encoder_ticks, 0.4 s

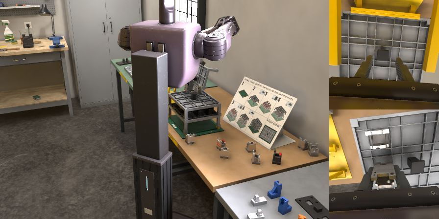R joints 99 -5 -115 81 -66 13 38, 449 72 218, -1 -1 -100, -67 -74 1, 41. L joints 74 41 -116 58 10 19 87, 725 221 185, 66 -57 -49, 65 76 0, 50. Torso joints 924. Base. Camera -1256 -723 906, 79 45 -41, 49 -87 -2
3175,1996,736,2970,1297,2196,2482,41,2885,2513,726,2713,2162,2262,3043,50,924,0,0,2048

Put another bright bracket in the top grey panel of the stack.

3158,1984,724,2950,1313,2185,2466,23,2885,2513,726,2713,2162,2262,3043,50,924,0,0,2048
